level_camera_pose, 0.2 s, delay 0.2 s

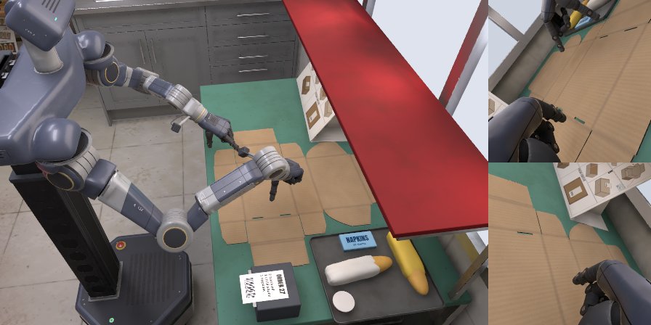R 107 903 778, 0 100 0, 57 0 82, 72, tips 15 -12 123, 16 106 124, 6 43 74, -10 40 67, -22 39 60. L -85 929 982, 22 97 4, -90 19 39, 72, tips 15 12 123, 15 -105 124, 6 -43 74, -10 -40 66, -22 -38 60. Base. Camera 982, -1 72 70, 100 1 0
R527726445500600500557500582072t500500500i500500500m500500500r500500500l500500500 L479732496522597504410519539072t500500500i500500500m500500500r500500500l500500500 B500500500

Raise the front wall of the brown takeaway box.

Rm500501500r499501500 L464731476527595484421532552072
